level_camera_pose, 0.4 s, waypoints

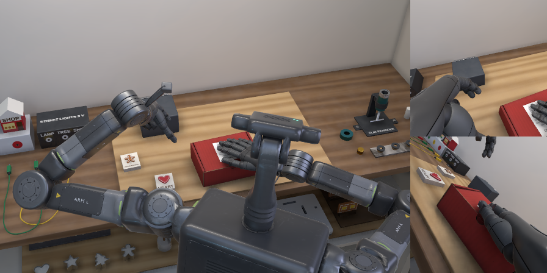R 109 1145 1090, -27 92 27, -68 -38 63, 30, tips 55 104 74, 27 144 96, 5 154 101, -18 145 96, -40 123 85. L -102 989 1115, 51 86 7, 29 -9 -95, 80, tips 15 1 124, 24 -94 126, 6 -94 125, -10 -41 66, -22 -40 59. Base. Camera 1986, 0 67 74, 100 0 0
R527786523473592527432462563030t500500500i500500500m500500500r500500500l500500500 L475747529551586507529491405080t500500500i500500500m500500500r500500500l500500500 B500500500

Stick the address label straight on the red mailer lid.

R531787512474593525433464565026i501500500m497493508r501498502 L470746526548587514528500404080l500500499
